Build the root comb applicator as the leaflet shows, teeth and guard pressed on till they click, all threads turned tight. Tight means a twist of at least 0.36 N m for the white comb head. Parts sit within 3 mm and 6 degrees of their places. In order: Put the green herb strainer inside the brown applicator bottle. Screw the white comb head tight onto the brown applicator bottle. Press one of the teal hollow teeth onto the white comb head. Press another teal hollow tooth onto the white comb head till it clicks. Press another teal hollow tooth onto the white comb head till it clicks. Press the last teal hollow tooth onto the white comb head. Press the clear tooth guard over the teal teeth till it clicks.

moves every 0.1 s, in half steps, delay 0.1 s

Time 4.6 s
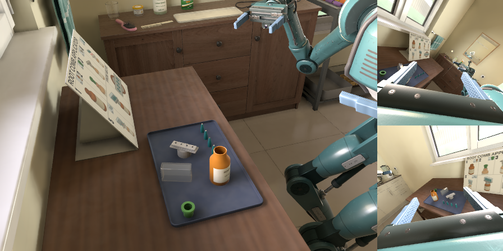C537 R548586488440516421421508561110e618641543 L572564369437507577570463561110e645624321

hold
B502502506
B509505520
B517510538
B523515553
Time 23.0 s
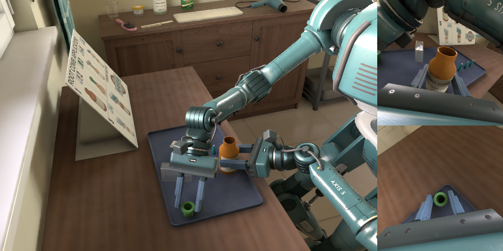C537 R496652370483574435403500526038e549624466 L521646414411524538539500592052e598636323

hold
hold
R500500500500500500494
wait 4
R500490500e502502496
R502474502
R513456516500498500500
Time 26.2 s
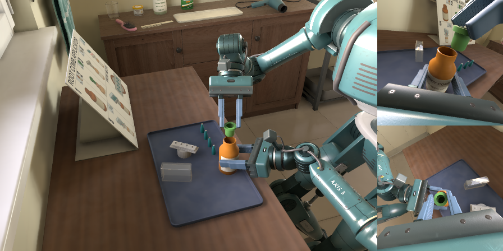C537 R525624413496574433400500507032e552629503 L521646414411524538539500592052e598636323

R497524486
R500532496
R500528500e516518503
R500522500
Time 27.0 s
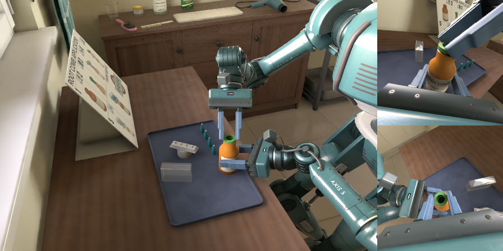C537 R524631409495574433400500507032e555633501 L521646414411524538539500592052e598636323

hold
R500504500
L498506498
hold
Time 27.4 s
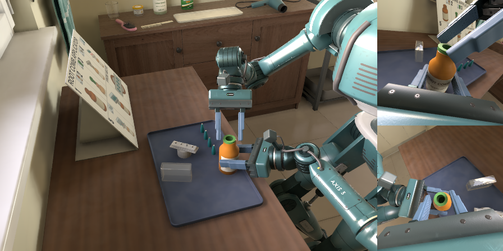C537 R524631409496575434400500507046e555633501 L521646414411524538539500592052e598636323

hold
R500488500
R498476500500498502500
R486462505508490506503
R470456511518482511505
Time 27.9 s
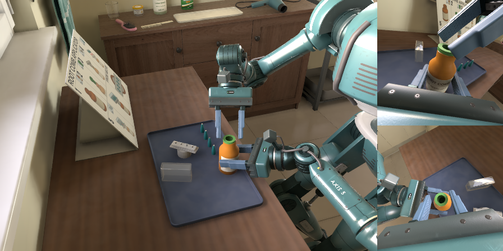C537 R524629409495575434400500506046e554632501 L521646414411524538539500592052e598636323

R459462516525474517500
R453480520529468519503
R449506520533462523500
R447528518533456525500
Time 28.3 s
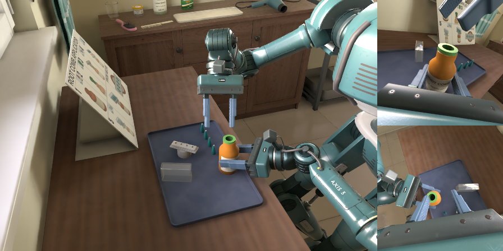C537 R517622412497584446401489487054e544619497 L521646414411524538539500592052e598636323

R449544520531452523500
R451552522529450521504
R453552526531450519500
R455546528531450515500
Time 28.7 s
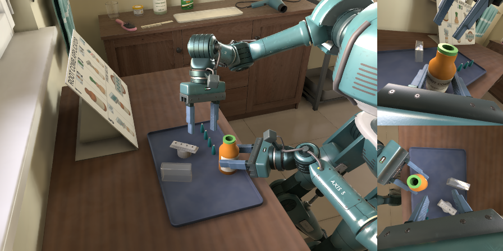C537 R506630416497594466415480452058e540611495 L521646414411524538539500592052e598636323

R461542531530450509500
R465542533530450505500
R469538533528454503500
R473534533524460501500e495490482
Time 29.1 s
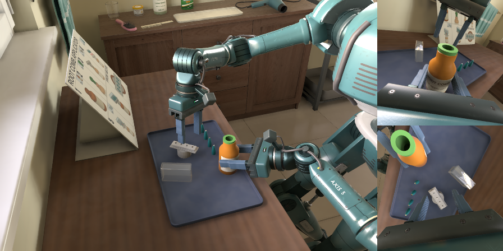C537 R498638421499599484436486424058e537605491 L521646414411524538539500592052e598636323

R483526525516470499500
R491518514510480500500
R494508506
R498502502
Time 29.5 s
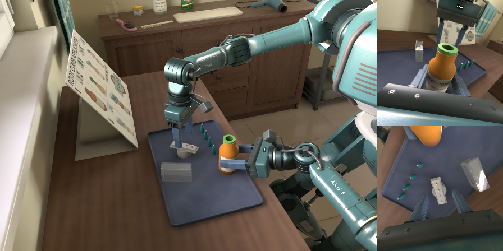C537 R494645427501600499459499409058e536604488 L521646414411524538539500592052e598636323

hold
hold
R500500500502500500500
hold
R498500500500500500500
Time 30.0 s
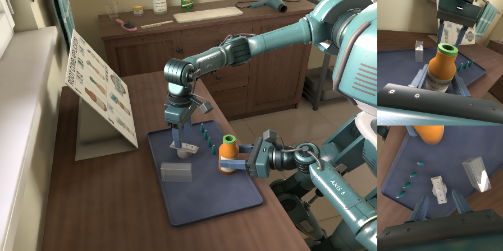C537 R493645427500600501461500408058e536604488 L521646414411524538539500592052e598636323

hold
R500504500
R500514500
R500524502500498500500
